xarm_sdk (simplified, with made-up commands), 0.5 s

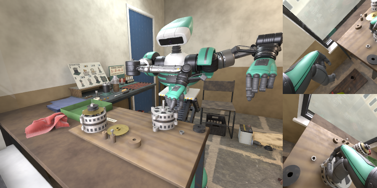R 409 139 104, -2 1 -100, 95 -30 -2, 1, tips 18 34 106, 19 57 108, 6 45 63, -10 43 56, -22 41 51. L 400 417 220, 0 1 -100, -98 21 0, 19, tips 15 -23 124, 15 -71 125, 6 -44 74, -10 -40 66, -21 -39 60. Base. Camera 1018 360 371, -79 -56 -25, -57 82 -5
right.set_servo_cartesian([409.5, 138.6, 103.7, -178.7, -0.2, 72.5])
right.set_gripper_position(13)
right.move_thumb(18.4, 34.4, 106.4)
right.move_index(18.9, 57.0, 108.3)
right.move_middle(6.2, 44.7, 62.9)
right.move_ring(-9.7, 42.7, 56.0)
right.move_little(-21.8, 41.4, 51.1)
left.set_servo_cartesian([399.7, 417.1, 220.5, 179.9, 0.4, -101.9])
left.set_gripper_position(167)
left.move_thumb(15.1, -23.2, 124.0)
left.move_index(15.2, -70.6, 125.4)
left.move_middle(5.9, -43.6, 74.0)
left.move_ring(-9.9, -39.6, 66.0)
left.move_little(-20.9, -38.7, 59.9)
base.move(0.0, 0.0, 0.0)

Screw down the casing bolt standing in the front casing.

right.set_servo_cartesian([409.4, 138.1, 103.7, -178.6, -0.1, 72.7])
right.set_gripper_position(73)
right.move_thumb(18.4, 29.6, 106.2)
right.move_index(18.0, 63.9, 108.3)
right.move_middle(6.2, 43.7, 66.9)
right.move_ring(-9.7, 40.7, 58.0)
right.move_little(-21.8, 40.4, 53.1)
left.set_servo_cartesian([399.4, 416.4, 220.8, 179.9, 0.4, -101.9])
left.set_gripper_position(170)
left.move_thumb(14.9, -22.8, 124.3)
left.move_index(15.0, -70.8, 125.3)
left.move_middle(5.8, -43.5, 73.9)
left.move_ring(-10.0, -40.0, 65.4)
left.move_little(-20.6, -38.6, 59.8)
